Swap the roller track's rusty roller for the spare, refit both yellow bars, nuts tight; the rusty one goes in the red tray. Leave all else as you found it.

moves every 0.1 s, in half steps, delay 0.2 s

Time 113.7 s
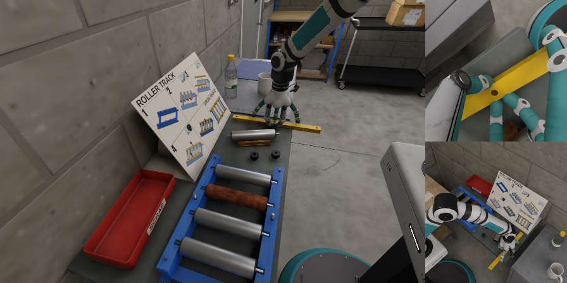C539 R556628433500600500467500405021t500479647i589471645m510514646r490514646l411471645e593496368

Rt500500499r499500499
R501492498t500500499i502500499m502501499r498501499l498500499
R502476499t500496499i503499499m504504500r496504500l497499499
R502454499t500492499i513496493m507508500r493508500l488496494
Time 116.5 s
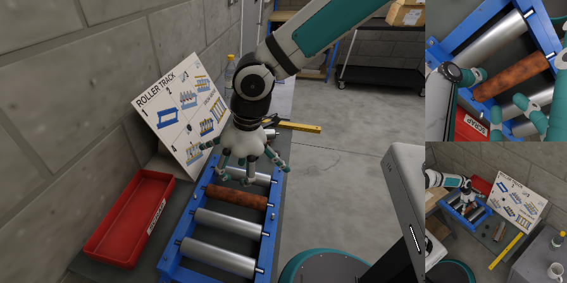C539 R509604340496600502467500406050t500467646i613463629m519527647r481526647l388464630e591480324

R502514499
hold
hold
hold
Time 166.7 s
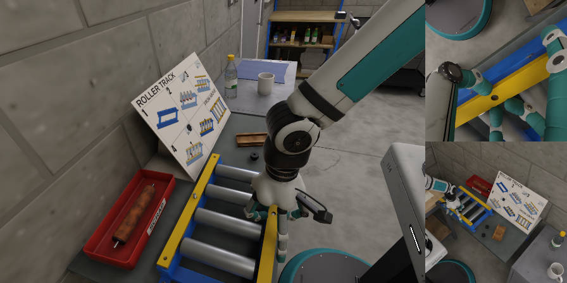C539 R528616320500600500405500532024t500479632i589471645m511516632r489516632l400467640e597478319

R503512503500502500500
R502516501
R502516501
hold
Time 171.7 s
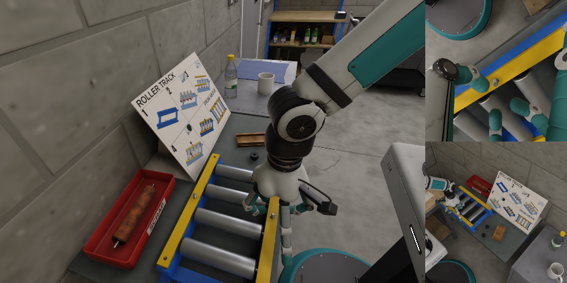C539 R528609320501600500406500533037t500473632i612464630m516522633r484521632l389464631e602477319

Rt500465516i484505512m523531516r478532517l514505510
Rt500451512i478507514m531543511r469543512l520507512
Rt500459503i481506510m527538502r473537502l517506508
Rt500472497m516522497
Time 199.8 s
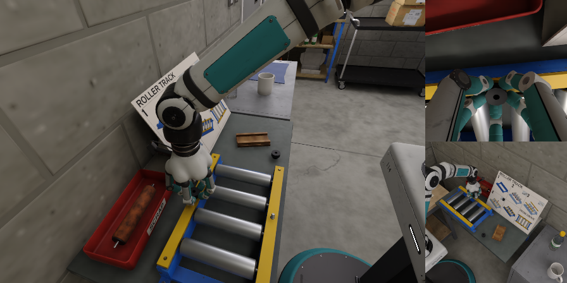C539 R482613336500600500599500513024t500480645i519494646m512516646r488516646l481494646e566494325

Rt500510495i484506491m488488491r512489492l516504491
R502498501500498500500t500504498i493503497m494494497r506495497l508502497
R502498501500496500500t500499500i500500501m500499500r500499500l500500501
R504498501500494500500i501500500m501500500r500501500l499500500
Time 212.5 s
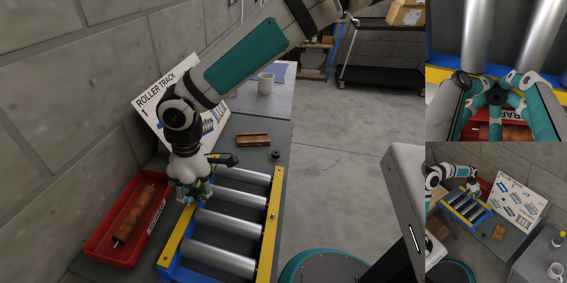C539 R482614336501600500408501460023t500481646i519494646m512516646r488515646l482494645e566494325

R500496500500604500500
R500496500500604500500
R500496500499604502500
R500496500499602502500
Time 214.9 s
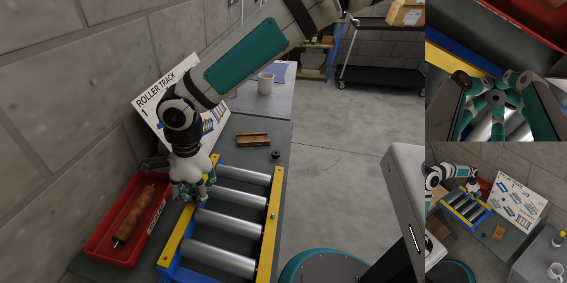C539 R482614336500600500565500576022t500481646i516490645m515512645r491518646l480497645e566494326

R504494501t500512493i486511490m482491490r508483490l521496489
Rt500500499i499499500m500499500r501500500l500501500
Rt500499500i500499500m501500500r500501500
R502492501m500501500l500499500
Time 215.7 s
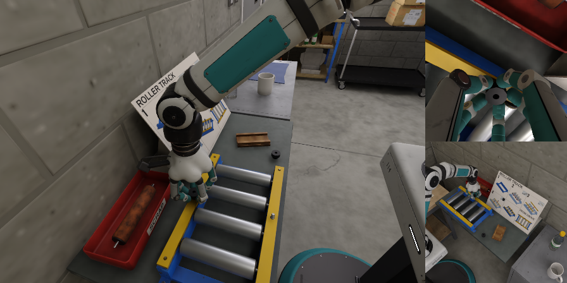C539 R482613336500600500567500575028t500479646i518490646m517514646r490520647l478497646e567494325

R512458511502490507500t500494501i508500501m501509500r494503500l495496501
R523456523503478513500i505501501m500505501
R537464534507464520500
R546480547512454526500
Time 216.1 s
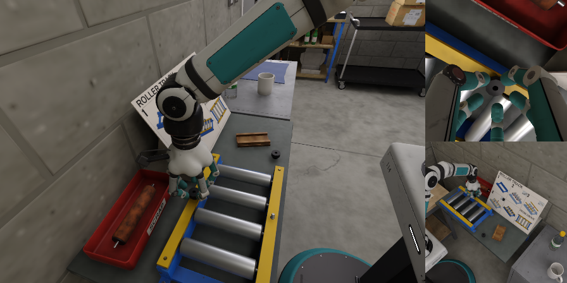C539 R483606337497600501562502578041t500472646i526490646m518523646r484524646l473492646e573489325

R550490552517448529500
R552494553522446528500
R552494553526448527500
R552494553531450525500
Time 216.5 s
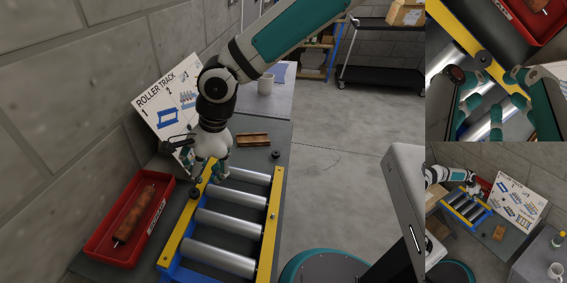C539 R490603346479598505536503593042t500471646i527491646m517524646r483524646l472492646e585483326

R555494551534450519500
R557496550537450510500
R560498549533452498500
R564498548530454487500
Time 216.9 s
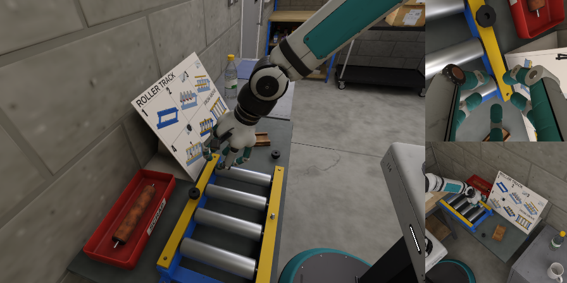C539 R501601357458590513499485599042t500471646i527491646m517523646r483524646l472492646e600478325

R568500549524452477500
R573502546519450468500
R575502544512450460500
R577504545509450459500
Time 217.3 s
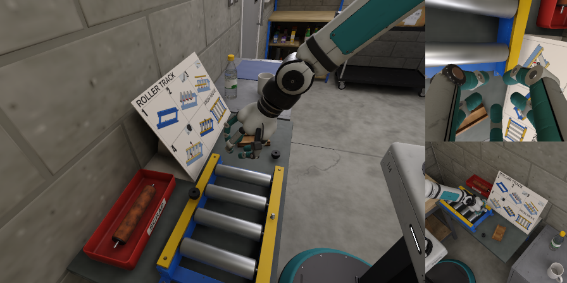C539 R516602368461590517458466584042t500471646i527491646m517523646r483524646l472492646e609476325

R577504545502448459500
R579504545496446462500
R574510542492450467500
R565520537489454470500
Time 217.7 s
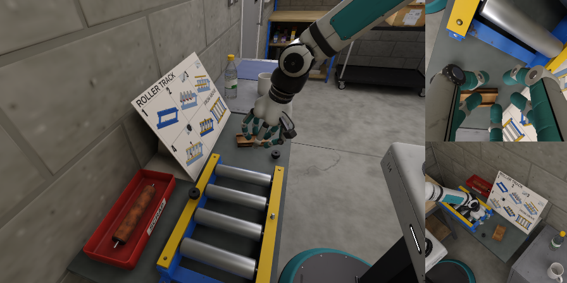C539 R533603377483598510422480559042t500471646i527491646m517523646r483524646l472492646e608476328

R547534527491466479500
R527548517495480488500
R513550507
R506540502499498498500
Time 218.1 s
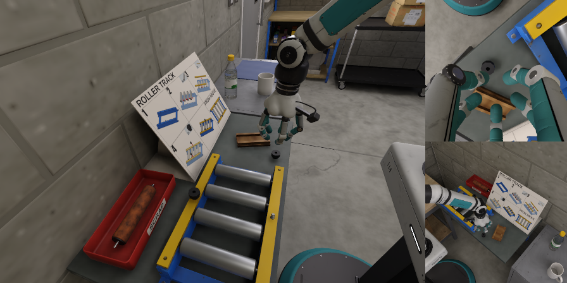C539 R545608384498600501406498534042t500471646i527491646m517523646r483524646l472492646e603478335

R502524499
hold
R502500501
hold
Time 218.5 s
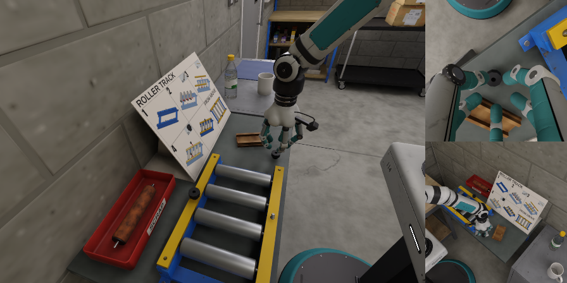C539 R546616384500600499405500531042t500471646i527491646m517523646r483524646l472492646e599480338

Ri501500500
R503508503t500501500i499500500m499499500r500499500l502500500
R507522506t500505499i494502498m496494498r504494498l507502498
R507532506t500501500i500500501m499499500r500499500l501500500
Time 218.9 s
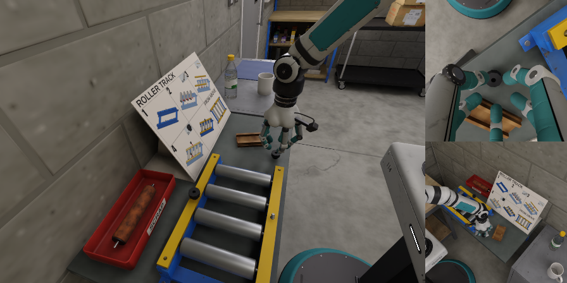C539 R546617384500600500405500532041t500472646i527491646m517523646r483524646l472492646e599480338

R505538503i501500501
R504536501t500498501
R502528501
R502516501
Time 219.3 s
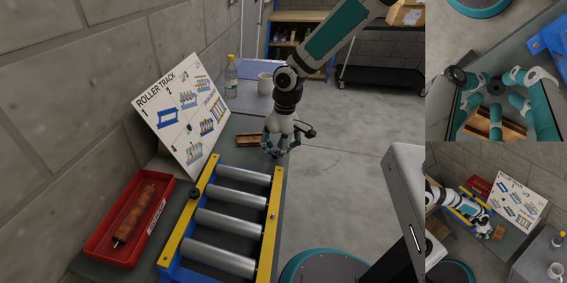C539 R547625385500600500405500532038t500473646i526491646m516522646r484522646l474492646e594482343

R502506501
hold
hold
hold
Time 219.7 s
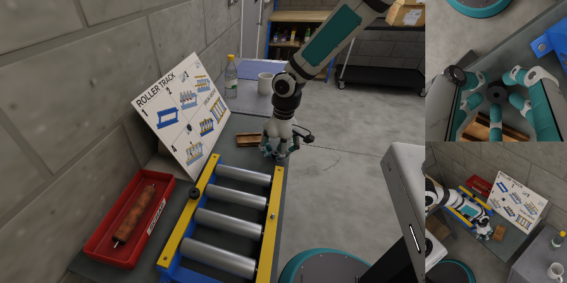C539 R547627385500600500405500532039t500472647i526491647m516522646r483522646l474492646e593483344

hold
Rt500503500i498501500m499499500r501500501l502500500
Rt500506500i495502500m497496500r503497501l505501500
Rt500507500i492503500m495493500r505494500l508502500
Rt500506500i495501500m497496500r504494500l504502500
Rt500506500i495501500m497496500r503495500l505502500
Rt500501500i499500500m500500499l500501500
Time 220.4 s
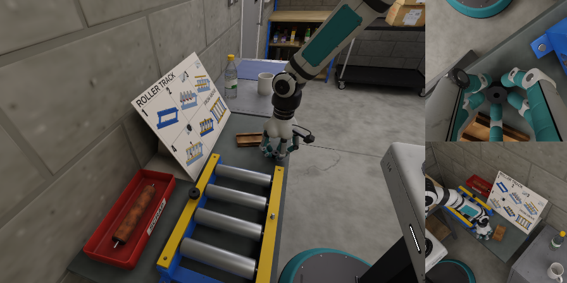C539 R547627385500600500405500532028t500478647i521493647m513518647r487519647l479493647e593483344

Rt500506497i492503496m495493496r504494496l508502496
Rt500511494i486505492m491487492r509488492l514504492
Rt500514492i481506489m488484490r511484489l518506490
hold
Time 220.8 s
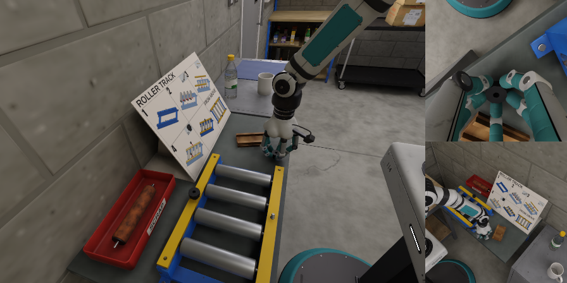C539 R547627385500600500405500532025t500480647i520494647m512517646r488517647l480494646e593483344

R502496499i483506490m490485490
R502486499
R502474501m490484490
R502454501
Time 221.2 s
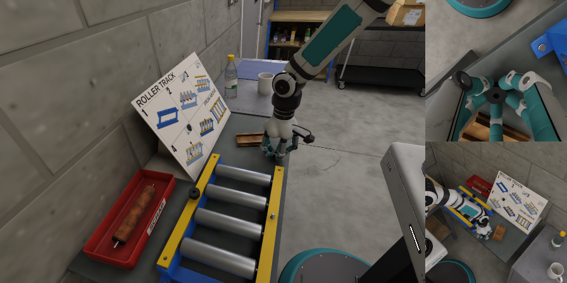C539 R547627385500600500405500532024t500481646i519494646m512517646r488517647l481494646e593483344

R500434500
R499418496502496501500
R496414491503488503500
R490434481507470506500
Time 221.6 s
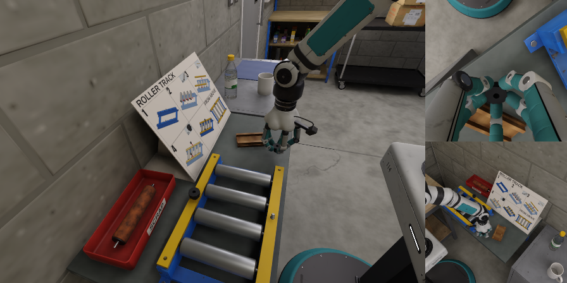C539 R547616385500600500405500531024t500481646i519494646m512517646r488517647l481494646e601479336

R481458470510452509500
R473478462513438512500
R468490457515430512500
R466496454519426513500
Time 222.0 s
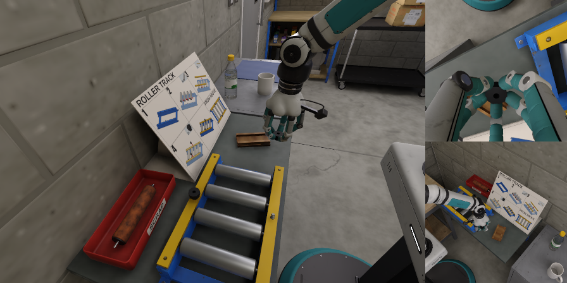C539 R543603380494600506400494505024t500481646i519494646m512517646r488517647l481494646e610476327

R467496452521426514500
R469496453522426512500
R468494455524426510500
R468496455524428510500
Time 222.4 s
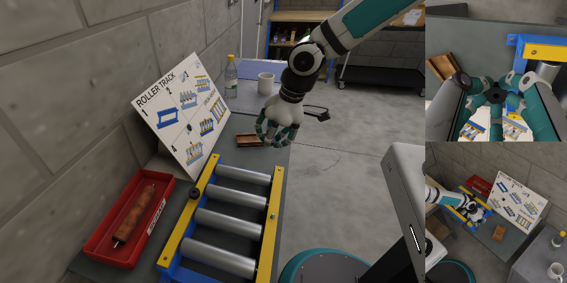C539 R536602372481597512410488457024t500481646i519494646m512517646r488517647l481494646e614475323

R473496454525428508500i484507491r511484489
R477496453524428504500
R482498450521430497500
R489500448519430490500
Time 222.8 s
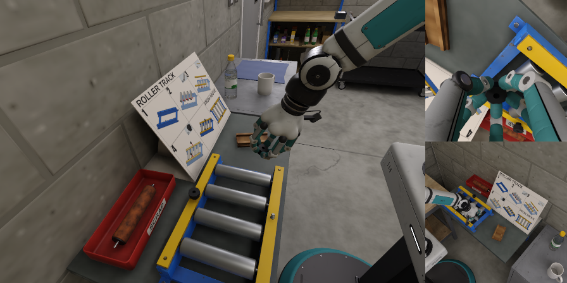C539 R529601362467593516447496415024t500481646i519494646m512517646r488517647l481494646e618475320

R494500445516428486500
R499500442513428481500
R502502443512428476500
R507502442510428476500
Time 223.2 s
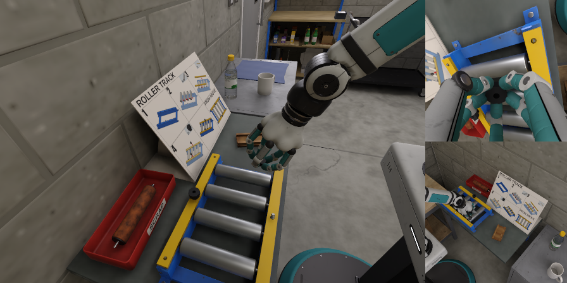C539 R526601348466594511505513401024t500481646i519494646m512517646r488517646l481494646e619475319

R507502442508426475500
R507504442506426477500
R505502441506426477500
R507502442504426478500
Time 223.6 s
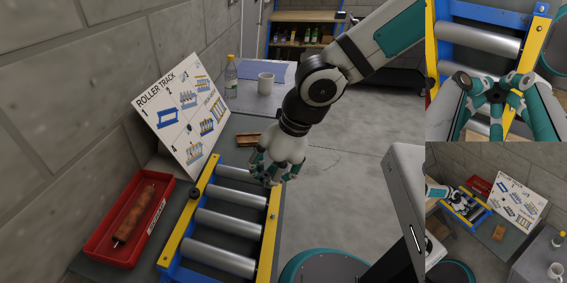C539 R527602335480598504558515420024t500481646i519494646m512517646r488517646l481494646e615475320

R506504446501430480500
R505508456500444484500
R504514468499458487500
R504520485500476494500
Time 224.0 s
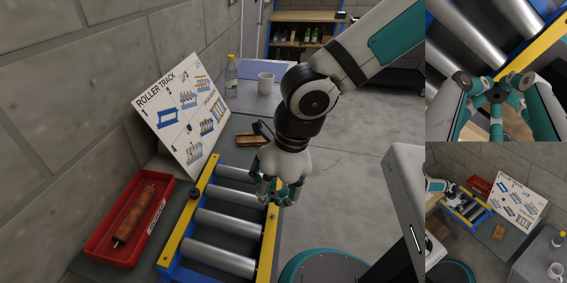C539 R528603324494600501590506456024t500481646i519494646m512517646r488517646l481494646e611475319

R503520495499492498500m491484490l516507491
R504512501
hold
R501500502500500500500
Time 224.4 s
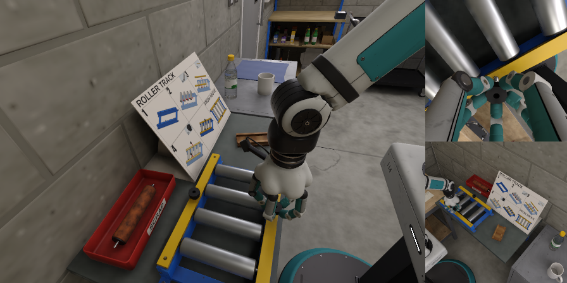C539 R529608319500600500597500475024t500481646i519494646m512517646r489517646l481494646e604476319

R502498501
R502500501
R502504501
R502510501
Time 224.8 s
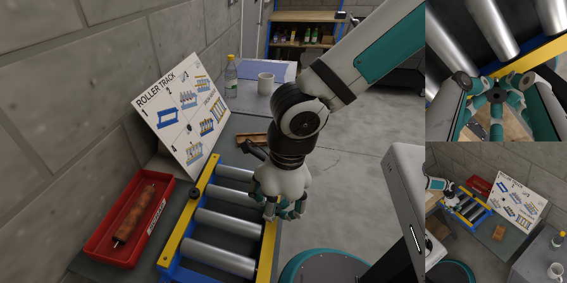C539 R529608319500600500597500475024t500481646i519494646m512517646r489517646l481494646e604476319

R502512501
R502512501
R504516501
R504514501i484508490r510483489l516505491
